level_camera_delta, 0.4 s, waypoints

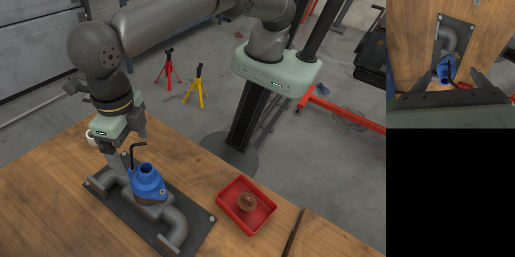R -88 399 298, 15 99 -5, 27 1 96, 96. Base. Camera 583, 8 73 68, 99 -11 0

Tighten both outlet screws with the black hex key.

R505502498502447529461 B500500500
